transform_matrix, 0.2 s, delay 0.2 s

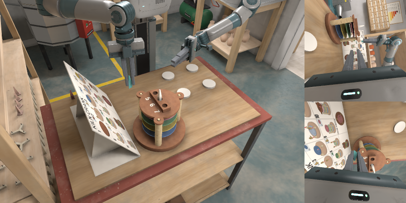R 668 -383 1071, 16 -4 -99, 25 97 0, 13. L 557 -107 1005, 40 -91 -6, 2 -5 100, 14. Base. Camera 1323 -612 1640, -64 32 -70, 45 89 -1
right matrix: -0.954 0.255 0.159 0.668 0.252 0.967 -0.039 -0.383 -0.164 0.003 -0.986 1.071; gripper: 0.013
left matrix: 0.915 0.023 0.403 0.557 0.404 -0.054 -0.913 -0.107 0.000 0.998 -0.059 1.005; gripper: 0.014
base: 0.000 0.000 0.000

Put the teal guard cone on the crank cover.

right matrix: -0.983 0.044 0.176 0.770 0.043 0.999 -0.007 -0.346 -0.176 0.001 -0.984 1.103; gripper: 0.000
left matrix: 0.915 0.023 0.402 0.557 0.403 -0.053 -0.914 -0.107 0.000 0.998 -0.058 1.005
